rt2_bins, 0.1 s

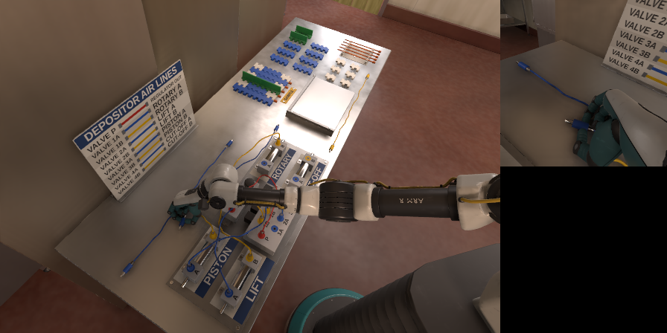R 599 -495 845, 22 35 -91, 85 -53 0, 2, tips 18 34 105, 20 58 107, 7 44 72, -10 40 64, -21 39 57. Base. Camera 546 -93 1688, -20 -55 -81, -96 26 7

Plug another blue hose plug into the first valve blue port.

0 128 128 131 128 128 128 255 128 128 128 128 128 128 128 128 127 128 128 127 128 128 128 128 128 128
